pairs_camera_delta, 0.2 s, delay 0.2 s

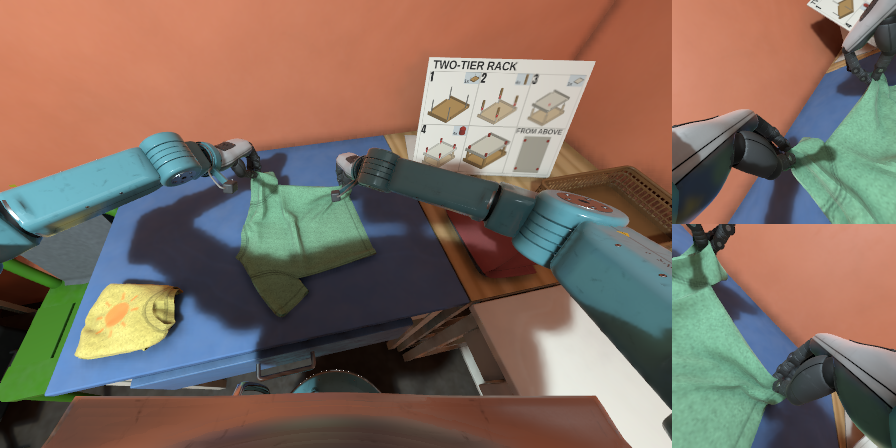R 24 -108 665, -6 40 91, -31 -88 37, 0, tips 15 44 122, 22 53 125, 5 52 124. L -210 -127 614, 8 36 93, -30 90 -32, 0, tips 19 -47 121, 21 -58 126, 4 -48 122. Base. Head 0 55. Camera 1314, 0 -57 -82

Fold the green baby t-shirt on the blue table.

R: position x=+0 y=+0 z=-1 thumb thumb_x=+4 thumb_y=+28 thumb_z=-15 index index_x=-3 index_y=-21 index_z=-11 middle middle_x=+0 middle_y=-9 middle_z=-4 | L: position x=+0 y=+0 z=+1 rotation rx=+0.2 ry=-0.1 rz=-0.1 grip=+1 thumb thumb_x=+1 thumb_y=-24 thumb_z=-13 index index_x=-2 index_y=+26 index_z=-12 middle middle_x=+0 middle_y=+5 middle_z=-3 | base forward=+0 left=+0 turn_left=+0.0 | head pan=-0.1 tilt=+0.0
